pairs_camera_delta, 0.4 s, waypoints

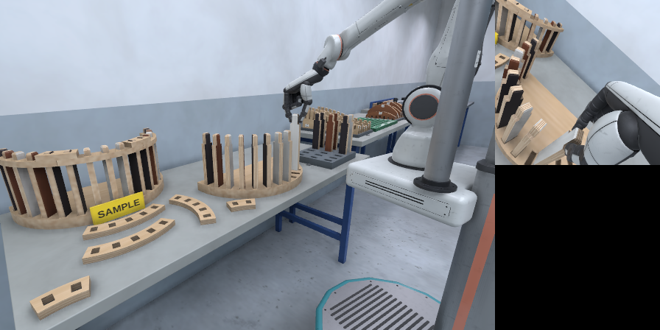R 198 -192 1050, 1 95 32, -84 -17 52, 6, tips 21 47 175, 22 86 177, 10 63 89, -14 60 79, -31 60 72. Base. Camera 402, -2 -95 -31

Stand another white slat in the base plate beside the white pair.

position x=-7 y=+18 z=-7 rotation rx=+0.4 ry=+0.3 rz=+0.7 grip=-6 thumb thumb_x=+3 thumb_y=+24 thumb_z=-8 index index_x=+4 index_y=-24 index_z=-9 middle middle_x=+0 middle_y=+0 middle_z=+0 ring ring_x=+0 ring_y=+0 ring_z=+0 little little_x=+1 little_y=+0 little_z=+0 | base forward=+0 left=+0 turn_left=+0.0
